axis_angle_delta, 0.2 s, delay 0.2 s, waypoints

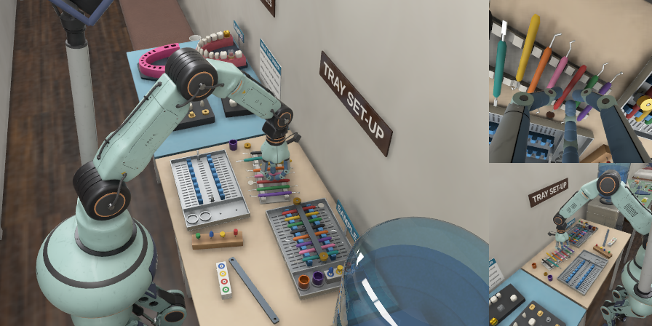R 470 202 53, -1 0 -100, -5 -100 0, 15, tips 0 -23 146, 10 6 146, -10 6 147. Base. Camera 212 -934 1168, 10 73 -67, 99 -16 -2

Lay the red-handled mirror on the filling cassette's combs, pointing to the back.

position: 0.0 0.0 -0.3; rotation: -0.45 -0.77 0.45 0.4; gripper: 1.6; thumb: 0.0 0.1 0.0; index: 0.1 0.0 -0.2; middle: 0.0 0.0 0.0
base: 0.0 0.0 0.0
